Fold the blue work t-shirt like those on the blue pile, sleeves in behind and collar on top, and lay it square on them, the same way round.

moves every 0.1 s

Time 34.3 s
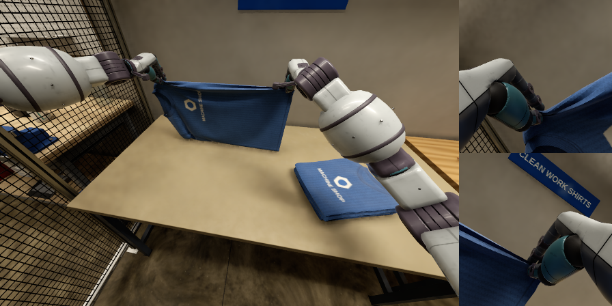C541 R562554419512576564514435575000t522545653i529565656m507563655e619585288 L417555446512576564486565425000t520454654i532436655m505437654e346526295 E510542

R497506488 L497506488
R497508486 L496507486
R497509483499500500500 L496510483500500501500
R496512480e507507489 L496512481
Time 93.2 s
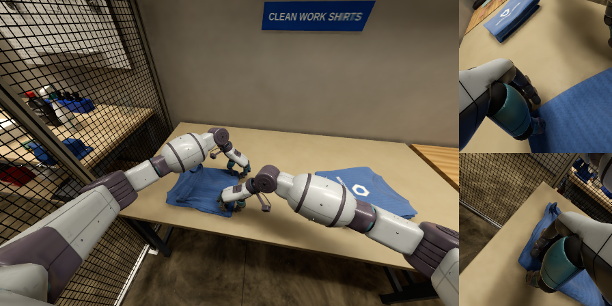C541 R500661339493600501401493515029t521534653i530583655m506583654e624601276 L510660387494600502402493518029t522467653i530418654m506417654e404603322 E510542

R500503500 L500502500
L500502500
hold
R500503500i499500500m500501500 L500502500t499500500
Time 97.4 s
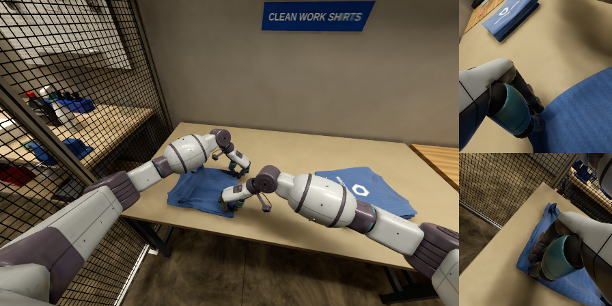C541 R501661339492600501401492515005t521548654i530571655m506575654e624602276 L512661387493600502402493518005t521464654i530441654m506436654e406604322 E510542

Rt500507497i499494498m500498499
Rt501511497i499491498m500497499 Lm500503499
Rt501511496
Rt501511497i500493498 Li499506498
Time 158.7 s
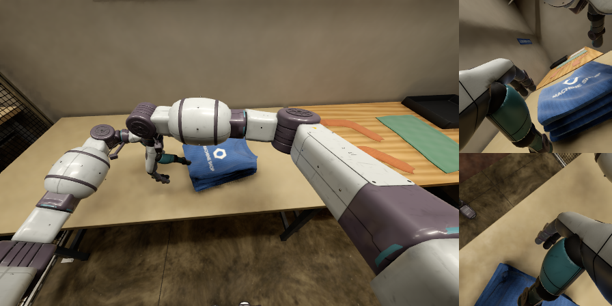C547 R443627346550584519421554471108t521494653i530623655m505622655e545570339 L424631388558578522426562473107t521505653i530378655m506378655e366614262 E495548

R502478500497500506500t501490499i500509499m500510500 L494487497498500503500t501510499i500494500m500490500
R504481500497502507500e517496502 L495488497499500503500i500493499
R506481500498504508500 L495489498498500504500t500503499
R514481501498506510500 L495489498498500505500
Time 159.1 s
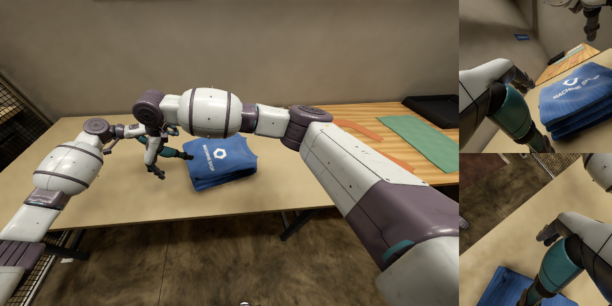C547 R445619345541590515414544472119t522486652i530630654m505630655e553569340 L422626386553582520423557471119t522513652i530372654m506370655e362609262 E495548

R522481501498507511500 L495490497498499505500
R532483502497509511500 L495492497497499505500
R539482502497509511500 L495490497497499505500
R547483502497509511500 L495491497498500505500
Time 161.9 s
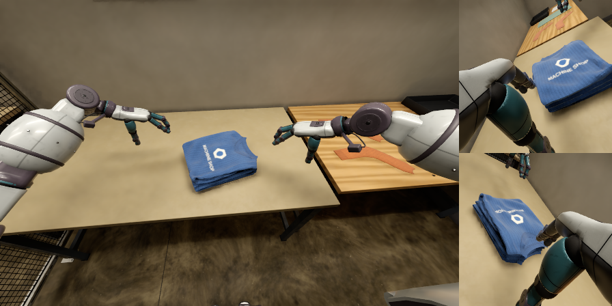C547 R562610357486599510420483557119t522486652i530630654m505630655e666551254 L412614383517598506410518459119t521514652i530372654m506370655e351589267 E495548

hold
R500500500
hold
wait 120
L500500502t500494502i500501501m500501500
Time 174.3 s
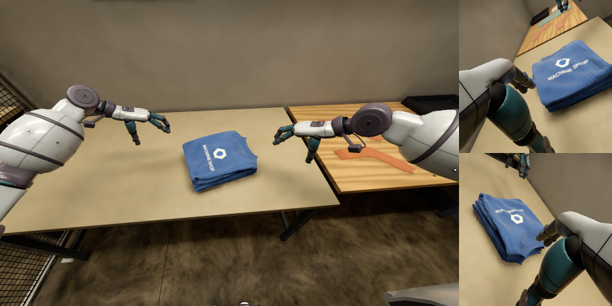C547 R562610357486598510420483557119t522486652i530630654m505630655e666551254 L412614384517598506410518459119t521514652i530372654m506370655e351589267 E495548

L501501505500500501500t500490502i500505501m500504500
L502501510499501501500t500488501i500508500m500508500
L504501515499502501500t500489500i500509500m500510500
L506502520500502502500t500491500i500509500m500511500
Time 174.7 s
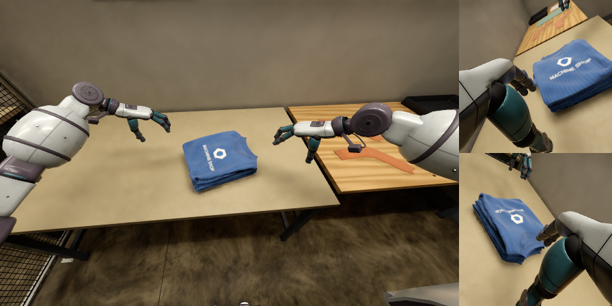C547 R562610357486598510420483557119t522486652i530630654m505630655e666551254 L413615388516599505409516461097t521499654i530383655m506380655e354589272 E495548

L507503525500503502500t500491500i500510500m500510500e514496525
L508504529500503502500t500490500i500510500m500510500
L509504532500504503500t500490500i500510500m500511500
L510506532500504503500t500491500i500510500m500511500
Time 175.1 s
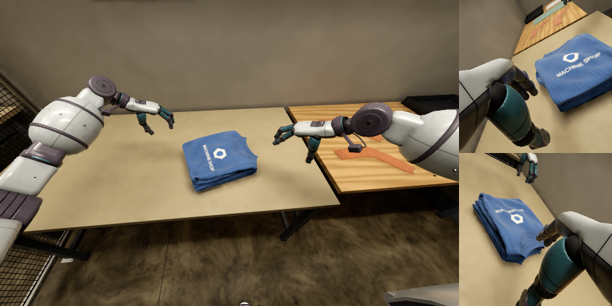C547 R562609357486598510420483557119t522486652i530630654m505630655e667551254 L416616401513599504407513466072t521487654i530395655m506394655e362588284 E495548

L510506532500504503500t500491500i500511500m500511500
L509507531500503503500t500492500i500511500m500511500
L510506531500503503500t500492500i500511500m500511500
L510507530500503503500t500491500i500511500m500511500
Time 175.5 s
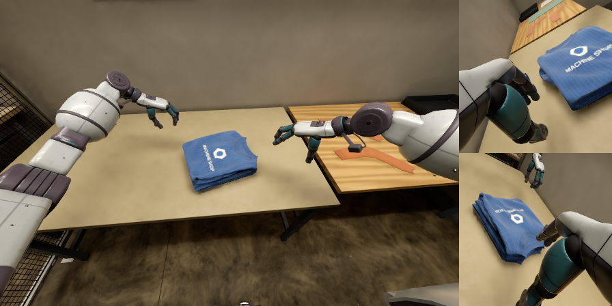C547 R562609357486599510420483557119t522486652i530630654m505630655e666551254 L420619414510599503405510471048t521477654i530410655m506408655e373585298 E495548

L511507530501503503500t500491500i500511500m500511500
L512508528501502502500t500490500i500511500m500511500
L514509527t500489500i500511500m500510500
L517510525t500489500i500507500m500510500
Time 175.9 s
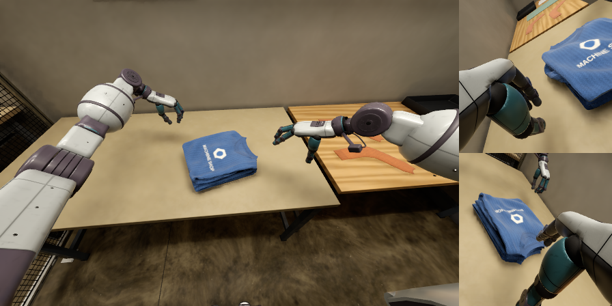C547 R562609357486599510420483557119t522486652i530630654m505630655e666551254 L426623425508600502404509473022t521465654i530424655m506421655e386580310 E495548

L520510524t500489500i500507500m500506500
L523512523t500495499m500506499
L525512522i500502499m500502499
L524512518t500496498i500504498m500503499
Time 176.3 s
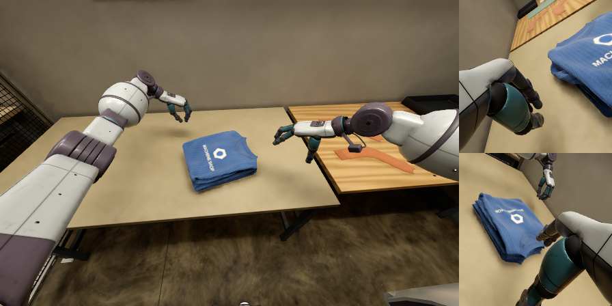C547 R562609357486599510420483557119t522486652i530630654m505630655e666551254 L435628435508600502404509473009t522457653i530429654m506428654e400576319 E495548

L522510516t500499500i500501500m500501500
L518509512m500499500
L514507510t501494499i500504499m500502500
L509504507t501486495i500509496m500505498
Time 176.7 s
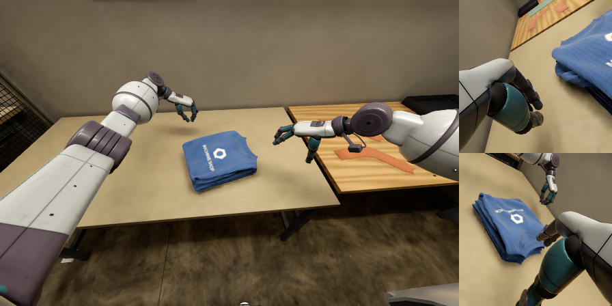C547 R562609357486598510420483557119t522486652i530630654m505630655e666551254 L442631439508600503404508473002t522453652i530432654m506429654e411573324 E495548

L506503504500500500500t500501500i500499500m500499500
Lt499505502i500495502m500498501
L501500500
hold
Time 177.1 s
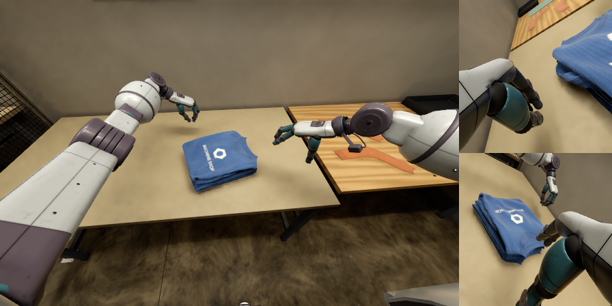C547 R562609357486598510420483557119t522486652i530630654m505630655e666551254 L443632440508600503404508473006t521455653i530429655m506428655e413571325 E495548

hold
L501500500500499500500t500501500i500498500m500499500
L502500500500497500500t500505500i500495500m500495500
L503501500500495500500t500508500i500492500m500492500
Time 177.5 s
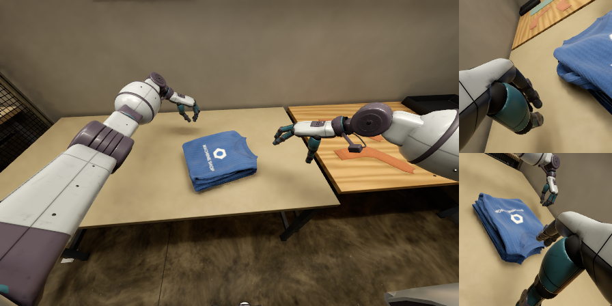C547 R562609357486598510420483557119t522486652i530630654m505630655e666551254 L444632440508600503405508470012t521458653i530426655m506425654e412573325 E495548

L505501499500493500500t500511500i500490500m500490500e485511491
L507500498499490500500t500511500i500489500m500490500
L509499497499488500500t500511500i500489500m500489500
L511501496499485500500t500511500i500489500m500489500
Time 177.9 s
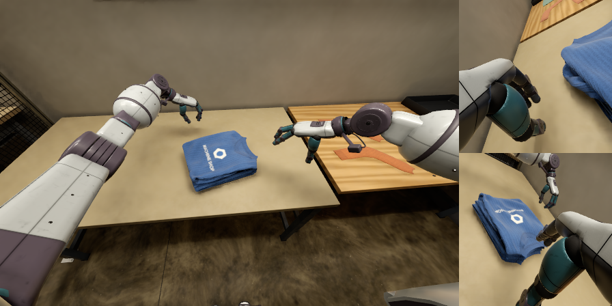C547 R562610357486598510420483557119t522486652i530630654m505630655e666551254 L447632439506600502410507456039t521471653i530412655m506412654e405578320 E495548

L513501497500482500500t500511500i500489500m500489500
L515500497500481500500t500512500i500489500m500489500
L516500496499481500500t500511500i500490500m500490500
L515500496499480500500
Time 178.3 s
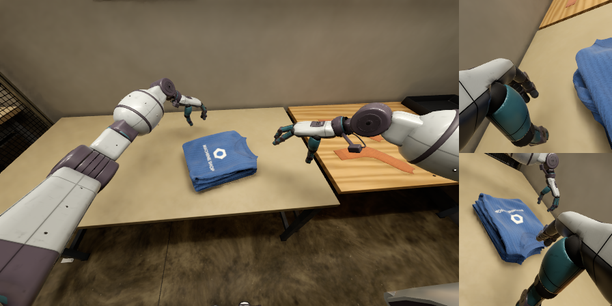C547 R562610357486598510420483557119t522486652i530630654m505630655e667551254 L454632438505600503426506433066t521485653i530399655m506398655e398585314 E495548

L515500496499480500500
L515500496500480500500
L516500496500480501500
L515501496499480501500
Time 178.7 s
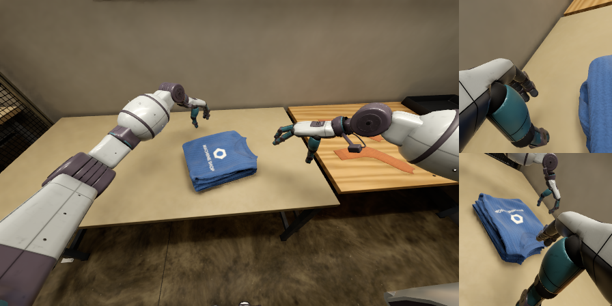C547 R562610357486598510420483557119t522486652i530630654m505630655e667551254 L460632436503600503449504414070t521487653i530397655m506397654e395589311 E495548

L515500497499480500500
L516500496499480500500
L516501496499480501500
L516500496499481501500e510503504
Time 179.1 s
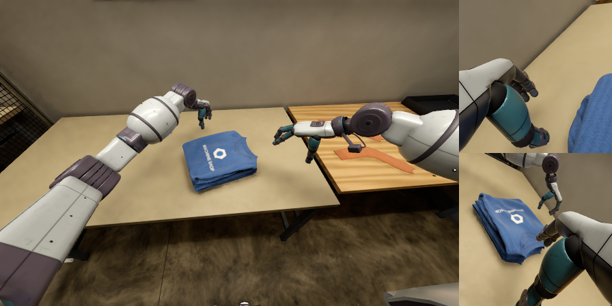C547 R562610357486598510420483557119t522486652i530630654m505630655e666551254 L466632434503600502476503403070t521487653i530397655m506397654e398592310 E495548

L516500496499481501500
L515500496499480501500
L516501496499480501500
L515501497499481501500
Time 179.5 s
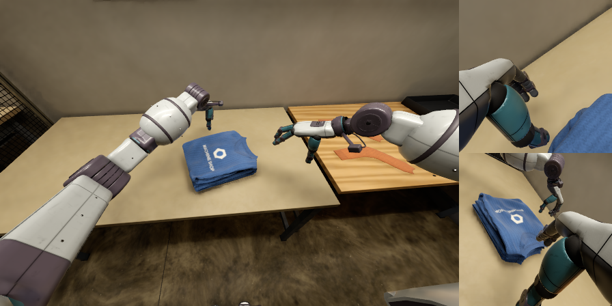C547 R562610357486598510420483557119t522486652i530630654m505630655e666551254 L472632433502600502501502400070t521487653i530397655m506397654e404594312 E495548

L514501497499481502500
L513500497499483502500
L512500497499486501500
L508500498499489501500
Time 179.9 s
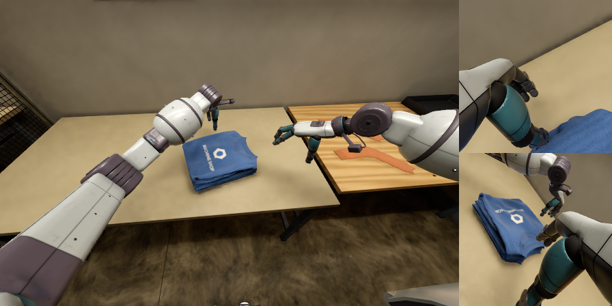C547 R562610357486598510420483557119t522486652i530630654m505630655e666551254 L477632431501600501527501404070t521487653i530397655m506397654e412595315 E495548

L507500498499492501500
L505500499499494501500
hold
L501501499499499500500
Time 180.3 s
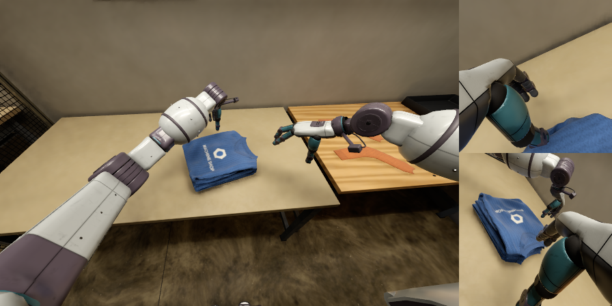C547 R562610357486598510420483557119t522486652i530630654m505630655e666551254 L479632431500600500534500406070t521487653i530397655m506397654e416595316 E495548

hold
L500500500500500500500
hold
Lt501500500i500499500
Lt520490501i501488499m500495501
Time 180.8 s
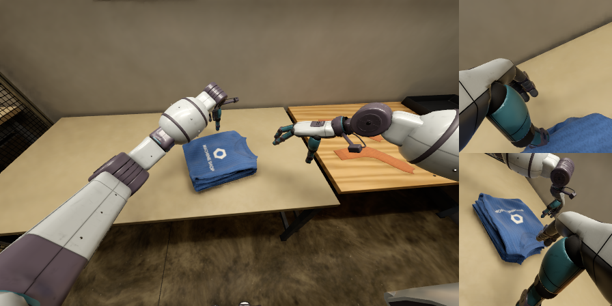C547 R562610357486598510420483557119t522486652i530630654m505630655e666551254 L479632431500600500534500406070t522487653i530396655m506397655e416595316 E495548

Lt552465493i503465492m500479502
Lt566437474i505442477m500448496
Lt546418453i506443469m501429477
Lt495415444i505464475
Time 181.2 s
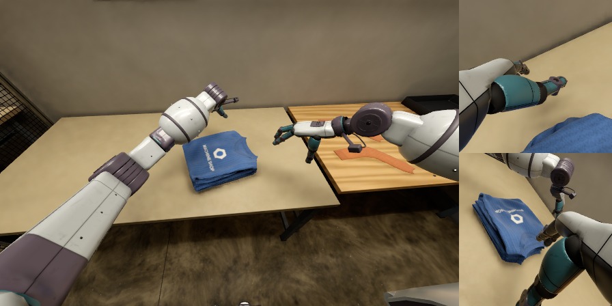C547 R562610357486598510420483557119t522486652i530630654m505630655e666551254 L479632431500600500535500406060t596412619i536331629m506331643e417595316 E495548

Lt480445461m501476484
Lt486480486i501497496m500489490
Lt496498499i499507505m500498497
Lt503503503i497535517m500521511
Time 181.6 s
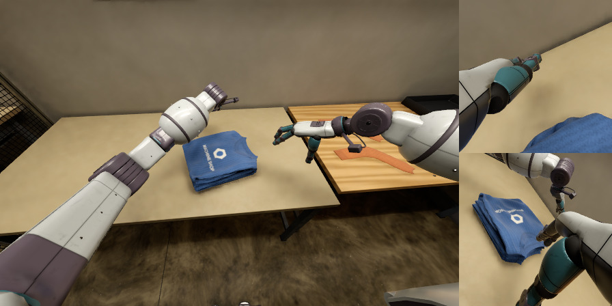C547 R562610357486598510420483557119t522486652i530630654m505630655e666551254 L479632431500600500534500406034t577375593i537327624m506315631e416595316 E495548

Lt505505503i496559513m500554517
Lt505506504i497556501m500567505
Lt504504502i499537491m500551493
Lt503502500i500516493
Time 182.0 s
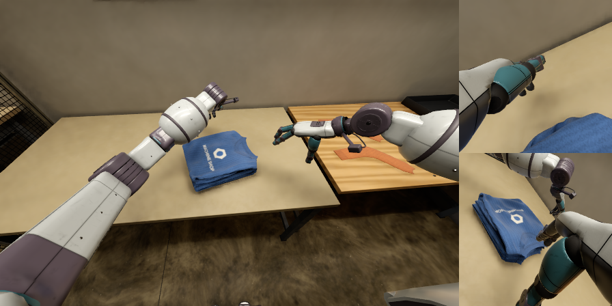C547 R562610357486598510420483557119t522486652i530630654m505630655e666551254 L479632431500600500534500406000t582381598i533396631m507390640e416595316 E495548

Lt502502501m500508496
hold
Lt500501501
L500501500
L500503500e498498501
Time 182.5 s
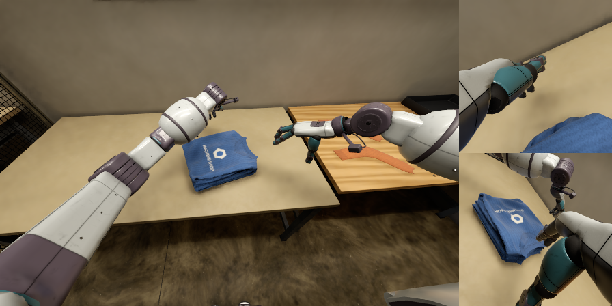C547 R562610357486598510420483557119t522486652i530630654m505630655e666551254 L479632431500600500534500406000t583382598i533399630m507394638e416595316 E495548

L500505500
L499507500
L500510499
L500512499
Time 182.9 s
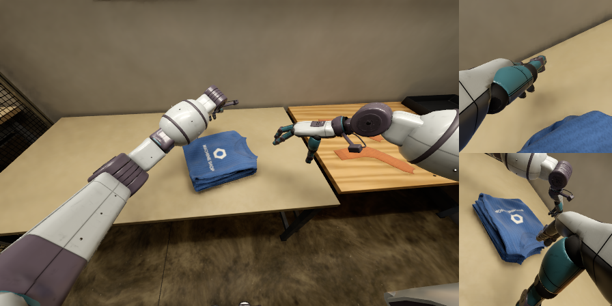C547 R562609357486598510420483557119t522486652i530630654m505630655e666551254 L479636431500600500534500406000t583382598i533399630m507394638e416596316 E495548

L500514500
L500515500
L500517499
L500519498
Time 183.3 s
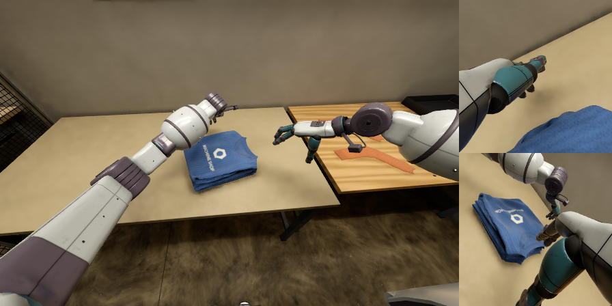C547 R562609357486598510420483557119t522486652i530630654m505630655e666551254 L479642430500600500534500406000t583382598i533399630m507394638e417598314 E495548

L500520498500499500500
L500520498
L500518498
L501518497e499505496
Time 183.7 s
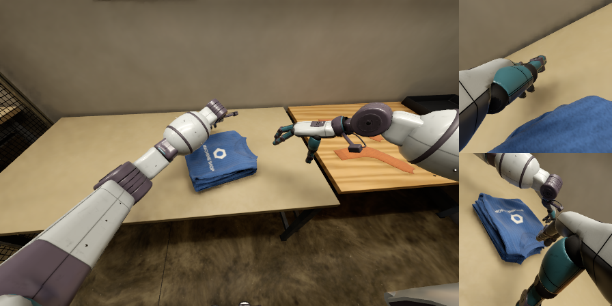C547 R562609357486598510420483557119t522486652i530630654m505630655e666551254 L479650429500600499535499406000t583382598i533399630m507394638e418602312 E495548

L501517496
L500517496
L501517495
L502515494
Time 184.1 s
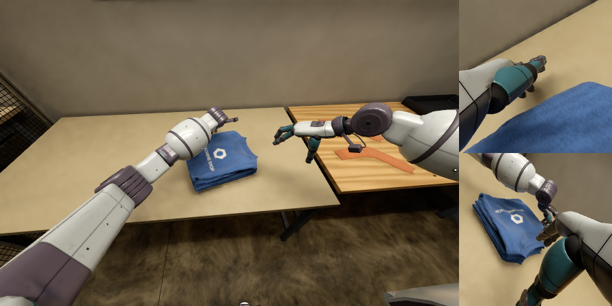C547 R562609357486598510420483557119t522486652i530630654m505630655e666551254 L480657427500600500535500406000t583382598i533399630m507394638e418604311 E495548

L503513493
L503511492
L503505491
L503501490
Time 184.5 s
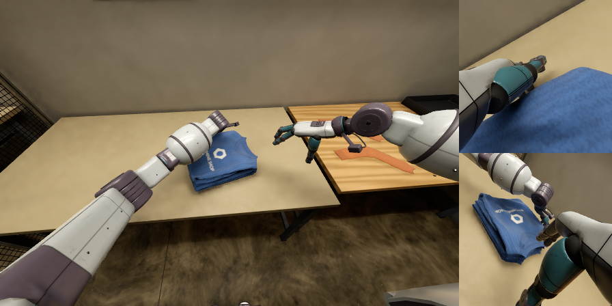C547 R562609357486598510420483557119t522486652i530630654m505630655e666551254 L481661424500600500535500406000t583382598i533399630m507394638e417607308 E495548

L504499489
L504499488
L504497488
L505496489e495500498
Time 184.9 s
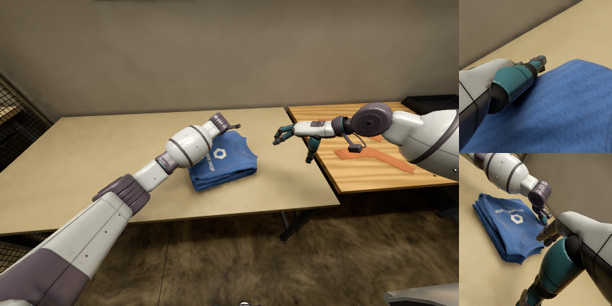C547 R562609357486598510420483557119t522486652i530630654m505630655e666551254 L483660419500600500535500406000t583382598i533399630m507394638e415609306 E495548

L505494490
L504493491
L503492492
L503490492
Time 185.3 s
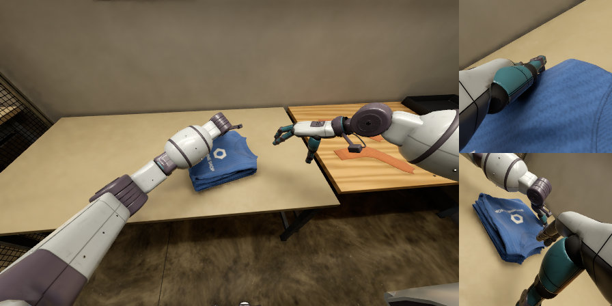C547 R562610357486598510420483557119t522486652i530630654m505630655e666551254 L484657416500600500535500406000t583382598i533399630m507394638e414609306 E495548

L503490492
L503492493
L502494494
L502496494
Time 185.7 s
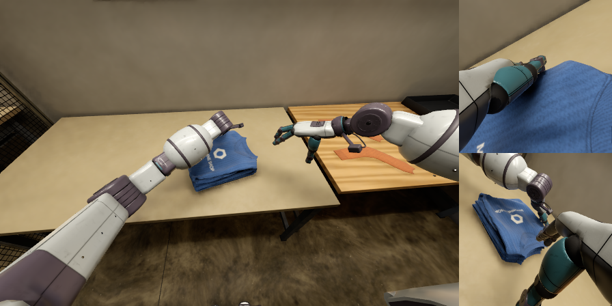C547 R562610357486598510420483557119t522486652i530630654m505630655e666551254 L485653412500600500535500406000t583382598i533399630m507394638e413609305 E495548

L502497495
L502498496i500501500
L502498496m500501500
L502499497i499502500
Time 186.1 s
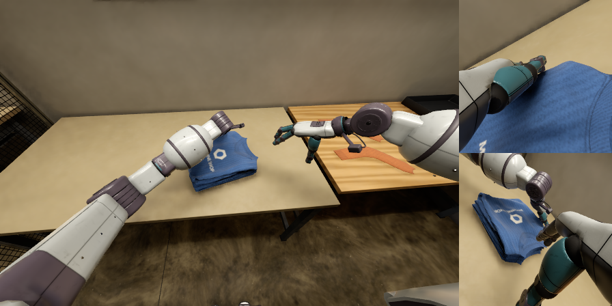C547 R562610357486598510420483557119t522486652i530630654m505630655e666551254 L486653411500600500535500406000t583382598i533398630m507394638e412610305 E495548

L501499498
hold
L500500499i500502500m501501500
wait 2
Lm500501499
hold
L500500500
L500500501
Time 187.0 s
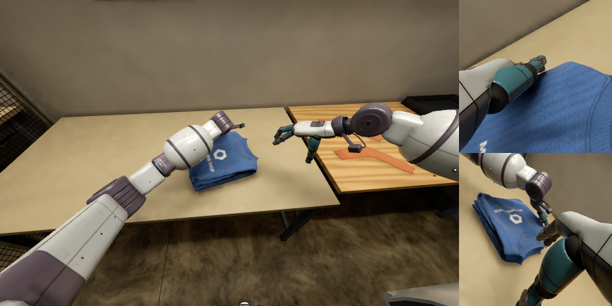C547 R562610357486598510420483557119t522486652i530630654m505630655e666551254 L486652410500600500535500406000t583382598i533400630m507395637e412610305 E495548

L500500503
L499499505i501501499
L498499507m500499501
L497499509i500499500
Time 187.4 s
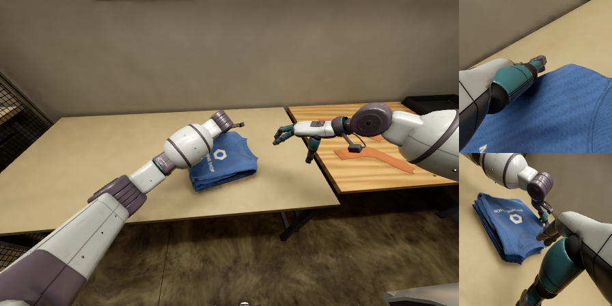C547 R562610357486598510420483557119t522486652i530630654m505630655e666551254 L486652412500600500535499406000t583382598i534401629m507395637e413609305 E495548

L496500511
L495499513501500500500
L494498514e500493506
L493499514501501500500
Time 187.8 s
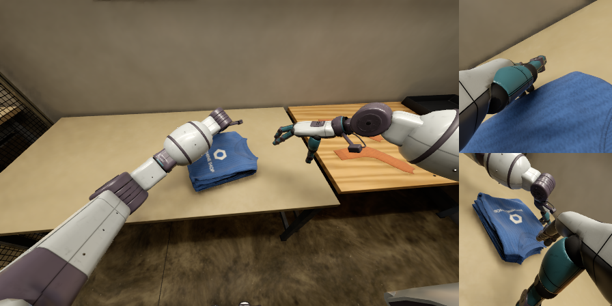C547 R562610357486598510420483557119t522486652i530630654m505630655e666551254 L484652417500600500535500406000t583382598i533400630m507395638e414607307 E495548

L492498514500503500500
L492497514500506500500
L491492517501509500500
L490491518501510500500
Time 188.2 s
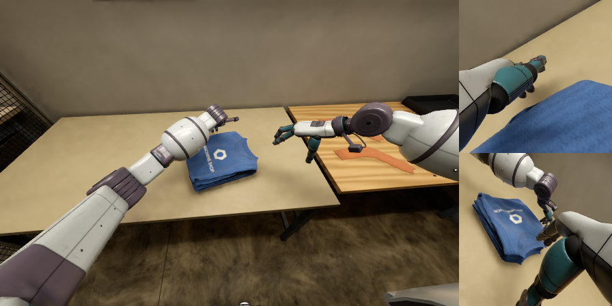C547 R562609357486598510420483557119t522486652i530630654m505630655e666551254 L480650424500600500527500404000t583382598i533400630m507395638e413604309 E495548

L489488518501511500500
L488486518500512499500
L487486516500512499500
L487487514500511499500e488486504
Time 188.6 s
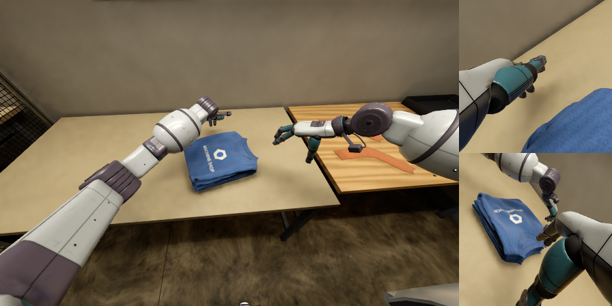C547 R562609357486598510420483557119t522486652i530630654m505630655e666551254 L476645431499600500511500401000t583382598i533400630m507395638e410599312 E495548

L487489510501512499500
L486490508501513499500
L486492505501515499500
L486491505501516499500
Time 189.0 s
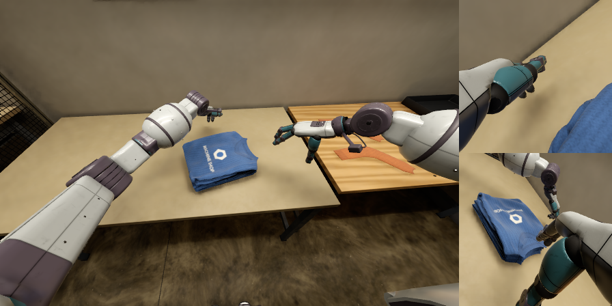C547 R562609357486598510420483557119t522486652i530630654m505630655e666551254 L470641435500600501491501400000t583382598i533400630m507395638e404594312 E495548

L487492504501516499500
L487493503501516499500
L486493503501516498500
L486493504501516498500
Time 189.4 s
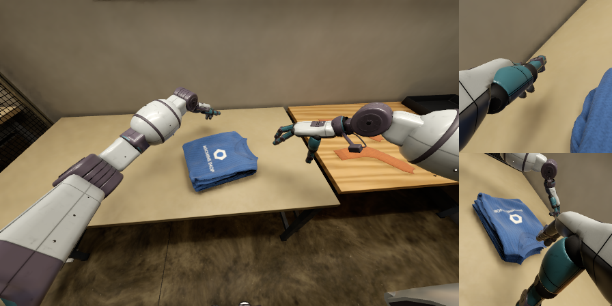C547 R562609357486598510420483557119t522486652i530630654m505630655e666551254 L465638436501600502468503405000t583382598i533400630m507395638e399591311 E495548

L486493504501516499500
L487494503501516499500e494489502
L488494503501517498500e496490503
L487494503501517498500
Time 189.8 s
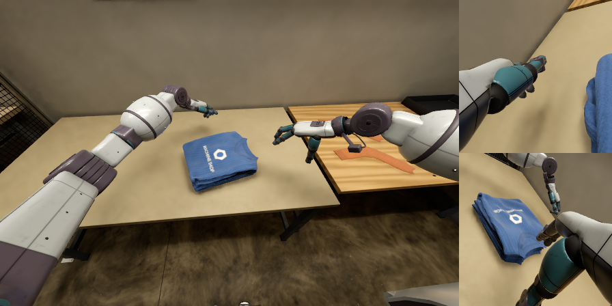C547 R562610357486598511420482557119t522486652i530630654m505630655e666551254 L459635438503600504446505416000t583382598i533400630m507395638e396588312 E495548

L488496502500516499500
L488494502501516499500
L488494502501516499500
L487496501500516499500
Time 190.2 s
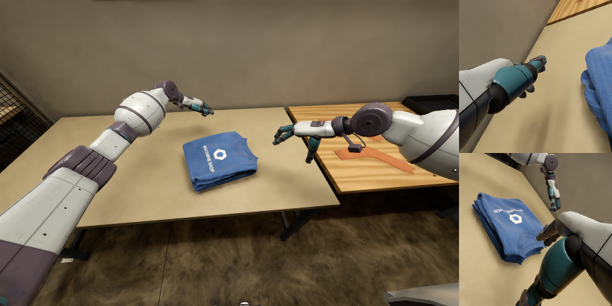C547 R562610357486598510420483557119t522486652i530630654m505630655e666551254 L454633439505600504428507431000t583382598i533400630m507395638e397585314 E495548

L488496502500516500500
L488496502501516500500
L489497501501516500500
L489497500500516500500
